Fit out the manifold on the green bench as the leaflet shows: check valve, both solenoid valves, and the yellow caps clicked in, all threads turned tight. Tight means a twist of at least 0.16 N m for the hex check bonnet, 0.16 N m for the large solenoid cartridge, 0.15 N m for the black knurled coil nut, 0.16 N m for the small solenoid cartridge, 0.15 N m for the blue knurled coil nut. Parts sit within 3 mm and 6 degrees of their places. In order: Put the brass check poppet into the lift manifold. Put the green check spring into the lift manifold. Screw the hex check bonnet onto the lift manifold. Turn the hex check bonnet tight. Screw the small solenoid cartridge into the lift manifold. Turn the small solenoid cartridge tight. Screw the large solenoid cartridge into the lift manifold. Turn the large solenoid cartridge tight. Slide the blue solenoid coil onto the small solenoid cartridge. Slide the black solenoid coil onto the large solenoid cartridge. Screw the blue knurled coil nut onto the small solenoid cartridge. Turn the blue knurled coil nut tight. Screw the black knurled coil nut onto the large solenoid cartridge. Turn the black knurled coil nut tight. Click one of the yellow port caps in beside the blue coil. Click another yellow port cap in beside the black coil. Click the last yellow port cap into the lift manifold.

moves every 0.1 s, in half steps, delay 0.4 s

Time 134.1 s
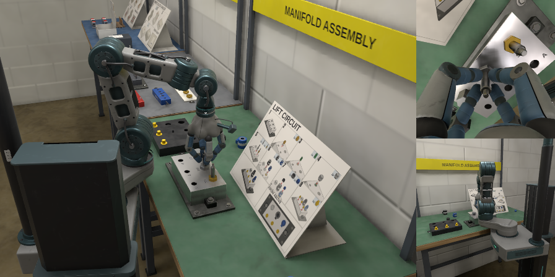C530 R504672526500600500403500477022t500480657i520500657m500520657r480500656e435587524

Rm500501500
R500496500
R500478500
R500456500t500494500i506500500m500506500r493500500
R499438503500496500500t500490500i511500500m500510500r489500500
R504434507500488500500
R514452526498470501500m500506500
R529478548498448501500t500498500
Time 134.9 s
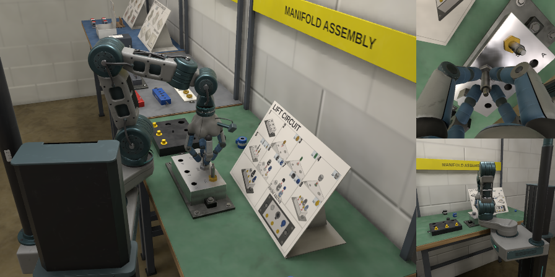C530 R505670526500600500403500477025t500478657i522500658m500522657r479500657e435587525

R540502569501422502500e555492488
R546516580501402502500
R547522577500392500500
R544526576502390499500
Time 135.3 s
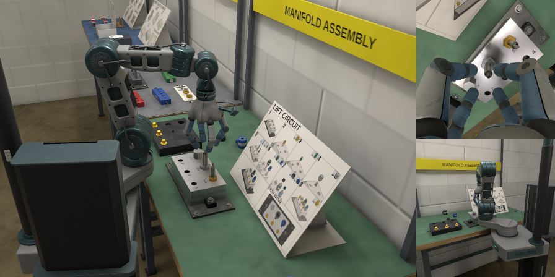C530 R506658528501600500405501467044t500468657i532500658m500531657r469500657e434587524

R541526571502390499500
R541528567503390501500
R538528566503390501500
R538528566502390499500
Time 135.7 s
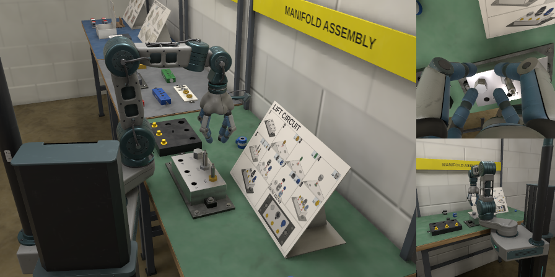C530 R515660543499600499445499417046t500468657i533500658m500532657r468500657e446586523

R539530567504390498500
R539530567502390499500
R543532570502390499500
R542534573503392501500
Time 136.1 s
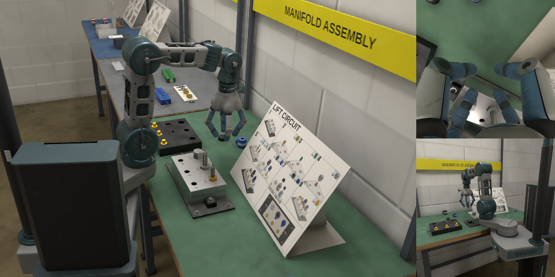C530 R523666558499600499521499402046t500468657i533500658m500532657r468500657e460587527

R543538574503398501500
R543540570502406499500
R533536557502430499500
R523528538502456499500
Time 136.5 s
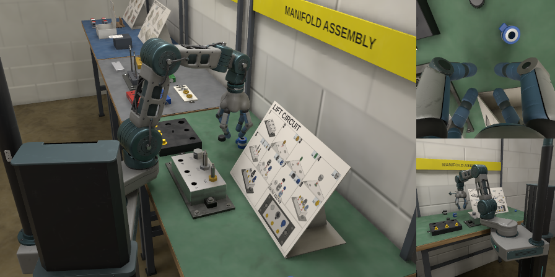C530 R531672572500600499585500447046t500468657i533500658m500532657r468500657e473590534

R511516517502478499500
R503506505
hold
hold
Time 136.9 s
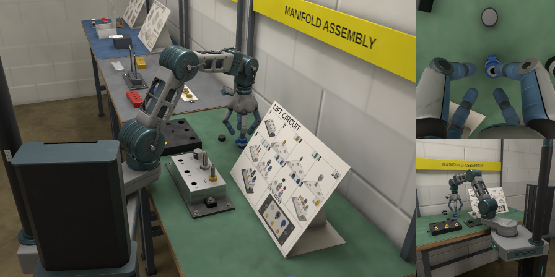C530 R540680587499600499599501510046t500468657i533500658m500532657r468500657e485598543

hold
R502512499
R499524498
R499534498
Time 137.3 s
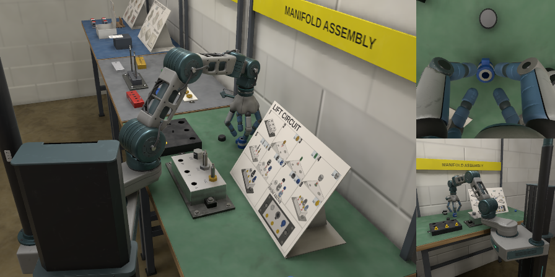C530 R541682589499600500598501520046t500468657i533500658m500532657r468500657e487600545

R500536500t500504500i494500500m500496500r505500500
R500530500
R500522500t500504500m500496500r505500500
Rt500504500i494500500m500496500r505500500
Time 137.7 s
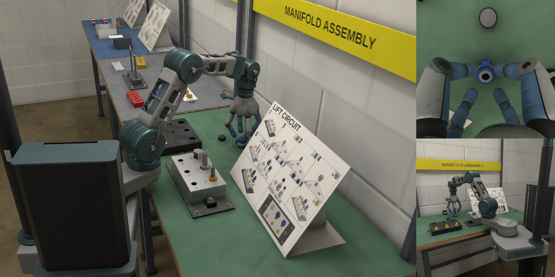C530 R541684589500600500598501520046t500468657i533500658m500532657r468500657e487600545

R500502500t500504500i494500500m500496500r505500500
Rt500504500i499500500m500496500r505500500
Rt500499500m500496500r500500499
Rt500502499i494500498m500497499r504500498
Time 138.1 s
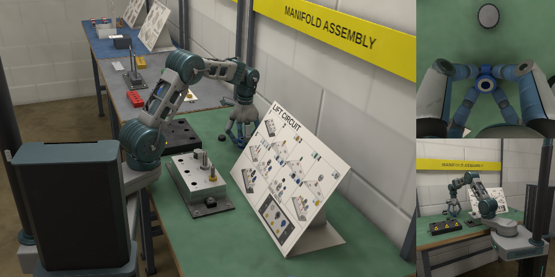C530 R541690589499600500598501520039t500471657i528500658m500529657r472500657e488601546

Rt500507497i486500494m500491496r510500495
Rt500510496i483500493m500488494r514500494
R499488498500498500500r514500494
R499466494500494500500r514500494
R492446481502490499500i483500493m500487495r515500494
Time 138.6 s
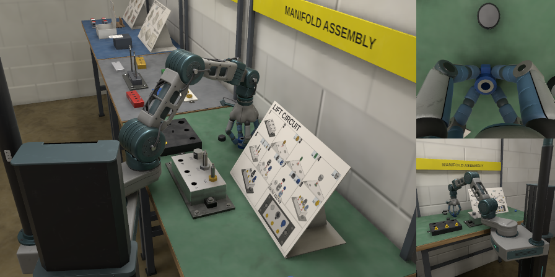C530 R541691589500600500598500520032t500474657i526500658m500525658r475500657e488601546

R487432464502484499500e477466458
R479430441500478500500t500510496i481500492m500485494r517500493e469460444
R470432421498472501500t500511495i480500490m500484492r518500491e458458432
R462440405498466501500
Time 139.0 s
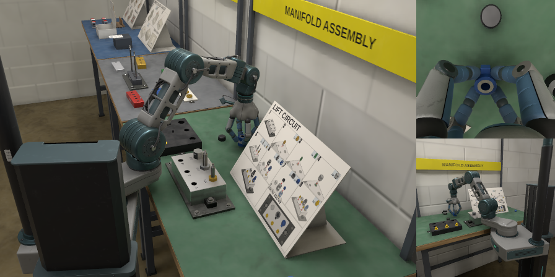C530 R541686588500600500597500523030t500475657i524500658m500524657r476500657e488601545

R459446395500460500500
R459452388498458501500r518500492
R458456386498458501500
R456462385499458503500
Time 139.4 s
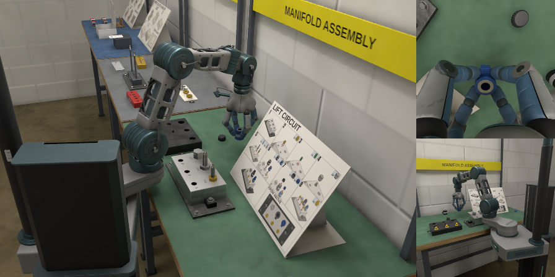C530 R536673575500600500592499539030t500475657i524500658m500524657r476500657e481592534

R456464383499456503500
R456466383496458502500
R456468383496460502500
R456472387498464501500
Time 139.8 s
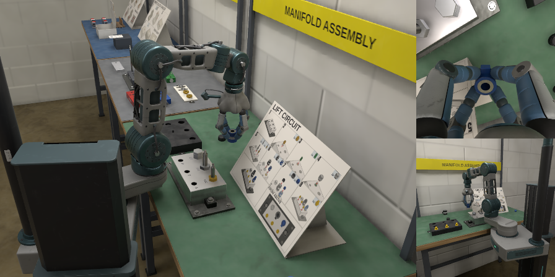C530 R527663552501600501576499565030t500475657i524500658m500524657r476500657e467586516

R457480389498468501500
R465492407498474501500e455518452
R476506436499482503500
R486512462
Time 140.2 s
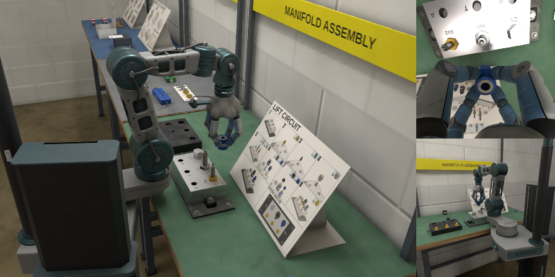C530 R518656527501600501554499584030t500475657i524500658m500524657r476500657e453587501

R494508485498498501500
hold
hold
R500498500498500501500
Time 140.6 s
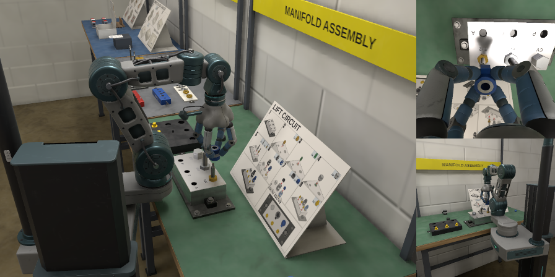C530 R511656510500600501539499592030t500475657i524500658m500524657r476500657e442591491

hold
hold
R500514500
R500526500
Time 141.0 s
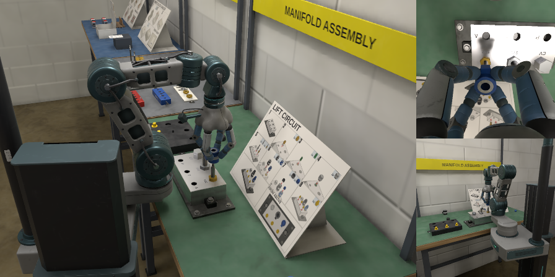C530 R511656509500600500539500592030t500475657i524500658m500524657r476500657e441591490

R500528500
R500524500
R500522500
R500524500
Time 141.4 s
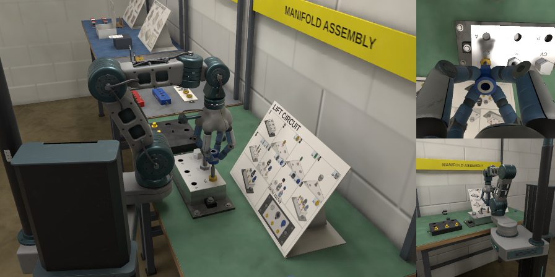C530 R511658509500600500539500592030t500475657i524500658m500524657r476500657e441591490

R500530500i480499491m500483492r518499492
R500534500i480499491r518499492
R500530500i480499491r518499492
R500522500i480499491r518499492
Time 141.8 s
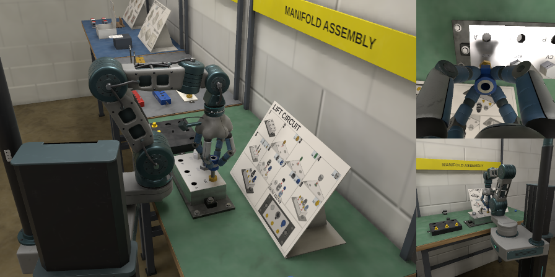C530 R511664509500600500539500592030t500475657i524500658m500524657r476500657e442591490

R500512500i480499491r518499492
Ri480499491r518499492
Ri480499491r518499492
Ri480498491r518498492
